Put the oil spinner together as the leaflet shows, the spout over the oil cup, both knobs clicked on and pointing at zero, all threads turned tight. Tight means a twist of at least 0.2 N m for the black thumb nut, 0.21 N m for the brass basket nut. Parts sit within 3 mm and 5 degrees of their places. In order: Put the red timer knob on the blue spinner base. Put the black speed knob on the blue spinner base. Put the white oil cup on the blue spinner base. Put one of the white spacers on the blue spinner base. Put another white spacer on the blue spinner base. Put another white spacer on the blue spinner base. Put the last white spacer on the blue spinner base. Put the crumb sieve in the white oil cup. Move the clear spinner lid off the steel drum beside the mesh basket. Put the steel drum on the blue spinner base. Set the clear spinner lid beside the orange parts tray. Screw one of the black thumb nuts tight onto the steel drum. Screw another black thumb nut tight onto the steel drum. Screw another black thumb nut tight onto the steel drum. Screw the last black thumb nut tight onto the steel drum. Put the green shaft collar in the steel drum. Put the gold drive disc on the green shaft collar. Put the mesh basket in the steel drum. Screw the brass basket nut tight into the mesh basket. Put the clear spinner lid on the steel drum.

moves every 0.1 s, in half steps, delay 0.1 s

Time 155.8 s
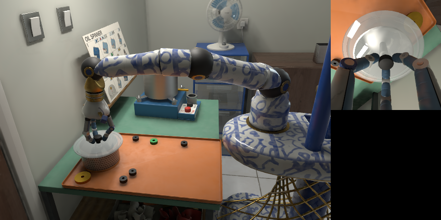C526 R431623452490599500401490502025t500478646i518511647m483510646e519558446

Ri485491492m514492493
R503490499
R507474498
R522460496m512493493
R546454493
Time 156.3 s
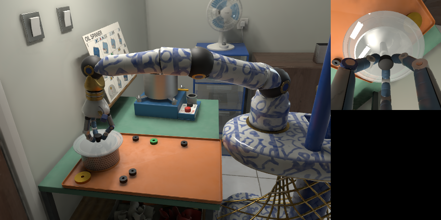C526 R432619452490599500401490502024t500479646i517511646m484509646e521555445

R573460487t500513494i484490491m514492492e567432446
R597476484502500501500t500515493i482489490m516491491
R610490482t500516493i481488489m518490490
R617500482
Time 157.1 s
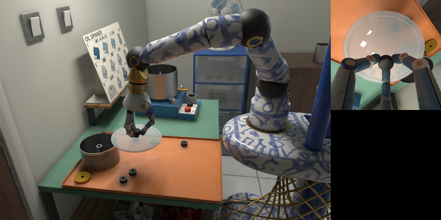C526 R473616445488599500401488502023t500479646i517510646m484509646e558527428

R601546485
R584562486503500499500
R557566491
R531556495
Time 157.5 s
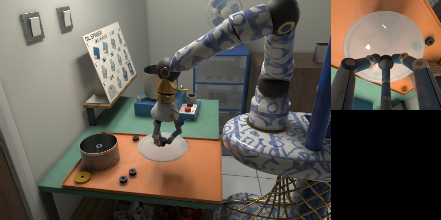C526 R493627442489599500401489502023t500479646i517510646m484509646e569524427

R513538498
R504518501
hold
hold
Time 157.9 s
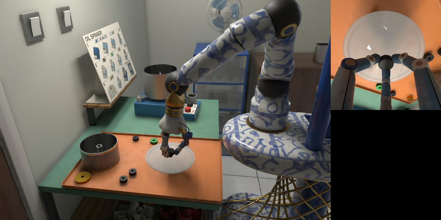C526 R495634442489599501401489502023t500479646i517510646m484509646e567525426

R500498500
R501506498
R501524498
R500534500e485518489
R502534501
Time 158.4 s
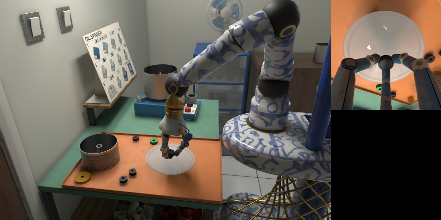C526 R495637441489599501401489501023t500479646i517510646m484509646e565527424

R502526501t500508496i490493495m509494495
Rt500501500i499500500m501500500
Rt500499500i501500500m499500500
Rt500498500i501501500m499501500
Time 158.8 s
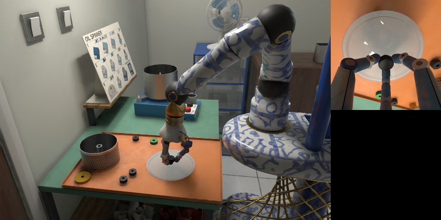C526 R495641442489599501401489502026t500478646i518511647m483510646e564528424

Rt500498500i502501500m499501500
Rt500497500m498501500
Ri503501500
Rm497501500
R500500500m497501500
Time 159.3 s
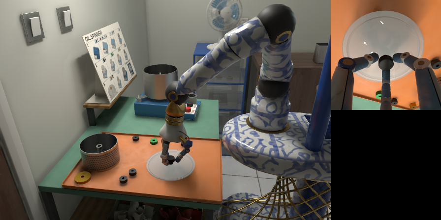C526 R495641442489599501401489501033t500475646i522513647m480512646e564528424

hold
Rt500499500i501500500m498501500
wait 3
R496478499
R489456495
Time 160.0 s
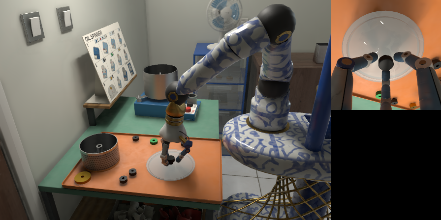C526 R495640441489599501401489501036t500474647i523513647m478513646e564528424

R471446487499502497500
R449450476499500496500
R421470463500500494500e454540479
R402490453500500492500e428564475
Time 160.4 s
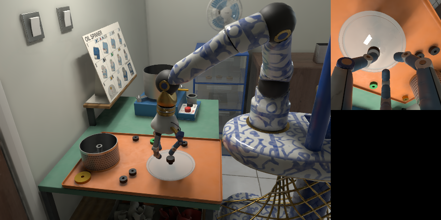C526 R485630437492600500400492502036t500474647i523513647m478513646e561530423

R393510448499500491500e411578485
R392518450499500491500
R406522454498500493500
R422522461497500497500
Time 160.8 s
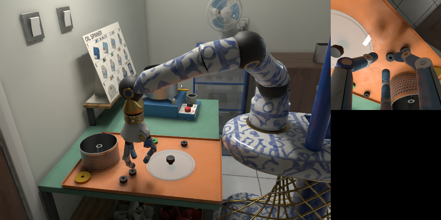C526 R463632426499600501400499502036t500474647i523513647m477513646e542547422

R449524476496500499500
R473524487
R489516495
hold
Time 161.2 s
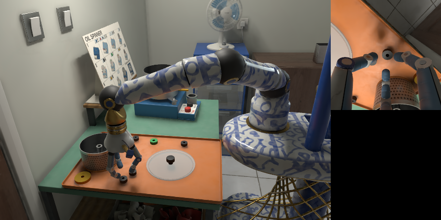C526 R456637423500600500400500502036t500474647i523513647m477513646e535555424

hold
hold
R500510500
R497520501
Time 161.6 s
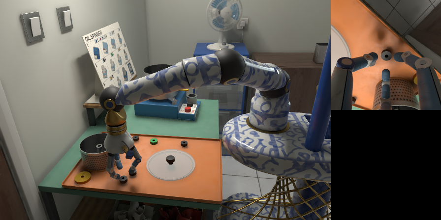C526 R456638423500600500400500502036t500474647i523513647m477513646e535555424

R497530501
R497534501t500503500i497498500m502499500
R499530502t500505500i495497500m504498500
R499520502t500505500
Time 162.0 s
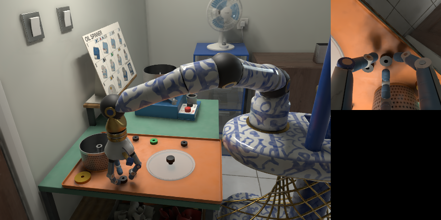C526 R455644423500600500400500502032t500476647i520512647m479512646e533558424

R500510500t500505500i495497500m504498500
Rt500505500i495497500m504498500
Rt500499500i499500500m504498500
Rt500499500m504497500
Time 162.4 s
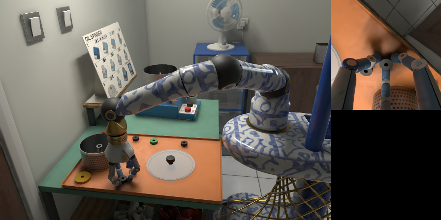C526 R455645423500600500400500502024t500480647i517510647m483510647e533558423

Rt500504498i495497497m503498498
Rt500509497i489494495m508495496
Rt500512495i484491492m512493493
Rm513493493
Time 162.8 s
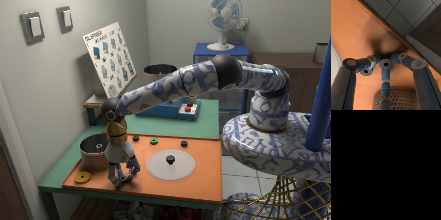C526 R455645423500600500400500502021t500482646i516510646m484508646e533558423

R501488503
R503470505500498500500e507488498
R510448522500494500500
R519432548500488500500
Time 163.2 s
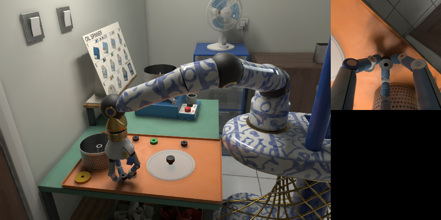C526 R456640425500600500400500500020t500482646i516510646m484508646e535555424

R529428574502480501500
R537438595502474501500
R544452608503472499500m513495494e528434530
R548464615504470499500e525442533
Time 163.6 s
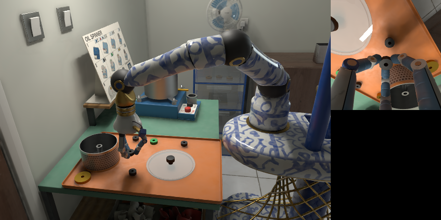C526 R464627443499600500401499483020t500482646i516510646m484508646e541539429

R549472618504468499500e521444540
R548476620504468499500e519448548
R548476620504468499500e516452551
R548476620504468499500e514456555
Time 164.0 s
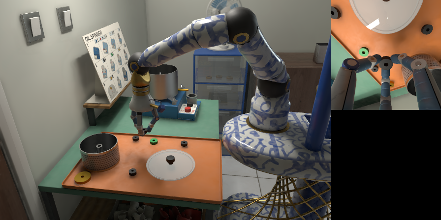C526 R474622468498600501408499461020t500482646i516510646m484508646e546528439

R548476620505468497500e514458557
R548478620505468497500e511464560
R548478620504468499500e511468560
R548478620504468499500e511472560
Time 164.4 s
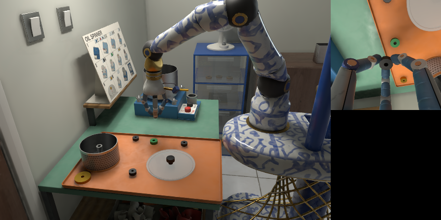C526 R485617493498600503420500440020t500482646i516510646m484508646e549519452

R548478620504468499500e511476560
R548480620504468499500e508482561
R549482618505470497500m513496494e505486558
R546482615505470497500e500490554
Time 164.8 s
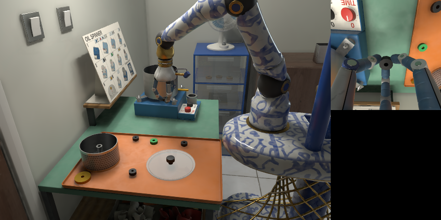C526 R496613517497600504436501423020t500482646i516510646m485509646e551515465

R539488598503474499500e498494547
R531496575503482499500e495500536
R519500546503488499500e496502520
R509500519
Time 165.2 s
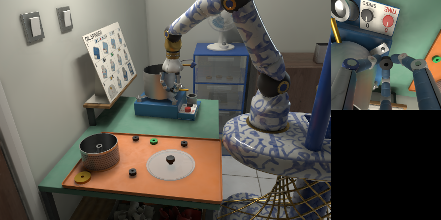C526 R502612534497600505448502415020t500482646i516510646m485509646e550514473

hold
hold
hold
hold
R500512500
